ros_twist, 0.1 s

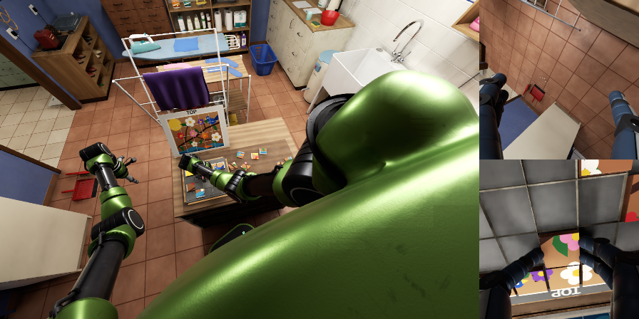R 533 -109 47, 8 4 -100, 41 91 7, 44, tips 0 -28 145, 12 32 147, -12 33 146. L 727 221 214, 48 0 -88, -88 0 -48, 126, tips 0 75 145, 12 -74 147, -12 -74 147. Base. Head -37 61. Camera 88 -38 987, 38 -29 -88, -60 -80 0

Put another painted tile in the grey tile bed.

right_twist: {linear: {x: -0.012, y: -0.001, z: 0.000}, angular: {x: 0.00, y: 0.00, z: 0.00}}
right_gripper: {position: 0.029}
right_thumb: {thumb_x: 0.000, thumb_y: 0.000, thumb_z: 0.000}
right_index: {index_x: 0.000, index_y: 0.000, index_z: 0.000}
right_middle: {middle_x: 0.000, middle_y: 0.000, middle_z: 0.000}
left_twist: {linear: {x: 0.000, y: 0.000, z: 0.000}, angular: {x: 0.00, y: 0.00, z: 0.00}}
left_gripper: {position: 0.126}
left_thumb: {thumb_x: 0.000, thumb_y: 0.000, thumb_z: 0.000}
left_index: {index_x: 0.000, index_y: 0.000, index_z: 0.000}
left_middle: {middle_x: 0.000, middle_y: 0.000, middle_z: 0.000}
cmd_vel: {linear: {x: 0.000, y: 0.000}, angular: {z: 0.00}}
head: {pan: 0.00, tilt: 0.00}
